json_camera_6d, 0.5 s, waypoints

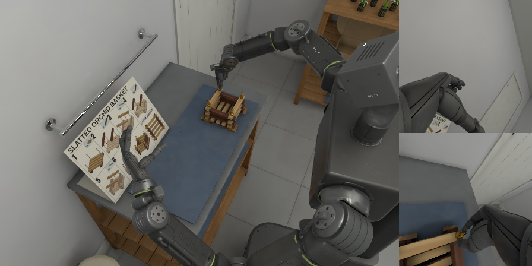R 92 -218 1505, 2 83 55, -27 -53 81, 7, tips 12 25 105, 13 53 106, 5 36 62, -8 34 55, -18 32 50. L -138 13 849, 37 -82 43, 90 43 5, 81, tips 13 10 103, 18 -89 104, 3 -89 105, -11 -90 102, -24 -88 86. Base. Camera 1195, 0 -60 -80
{"right": {"position": [0.092, -0.218, 1.505], "rotation": [-0.962, 0.163, -0.218, -0.272, -0.527, 0.806], "gripper": 0.007, "thumb": [0.012, 0.025, 0.105], "index": [0.013, 0.053, 0.106], "middle": [0.005, 0.036, 0.062], "ring": [-0.008, 0.034, 0.055], "little": [-0.018, 0.032, 0.050]}, "left": {"position": [-0.138, 0.013, 0.849], "rotation": [0.224, -0.372, -0.901, 0.903, 0.427, 0.048], "gripper": 0.081, "thumb": [0.013, 0.010, 0.103], "index": [0.018, -0.089, 0.104], "middle": [0.003, -0.089, 0.105], "ring": [-0.011, -0.090, 0.102], "little": [-0.024, -0.088, 0.086]}, "base": [0.000, 0.000, 0.000]}

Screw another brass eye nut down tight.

{"right": {"position": [0.091, -0.218, 1.504], "rotation": [-0.963, 0.160, -0.217, -0.270, -0.527, 0.806], "gripper": 0.000, "thumb": [0.016, 0.030, 0.104], "index": [0.013, 0.051, 0.105], "middle": [0.005, 0.036, 0.063], "ring": [-0.009, 0.034, 0.056], "little": [-0.018, 0.032, 0.051]}, "left": {"position": [-0.138, 0.013, 0.849], "rotation": [0.225, -0.370, -0.901, 0.903, 0.428, 0.050], "gripper": 0.081, "thumb": [0.013, 0.010, 0.103], "index": [0.018, -0.089, 0.104], "middle": [0.003, -0.089, 0.105], "ring": [-0.011, -0.090, 0.102], "little": [-0.024, -0.088, 0.086]}, "base": [0.000, 0.000, 0.000]}
